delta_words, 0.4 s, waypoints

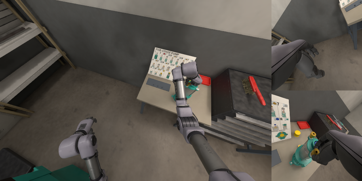R 413 588 392, 0 100 0, 99 0 15, 17, tips 15 31 124, 22 63 125, 5 61 125, -12 43 56, -28 40 51. L -286 659 82, -5 100 -2, 12 -1 -99, 60, tips 15 -10 125, 24 -84 126, 5 -84 125, -14 -85 122, -36 -84 109. Base. Camera 1643, 0 87 49, 100 0 0

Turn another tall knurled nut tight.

R right 1 away 1 cw 3 close 14t500504499i500498500m500499499r500499500l500500500 L right 0 tipaway 0 open 1t500500500i500500500r500500500l500500500 B500500500
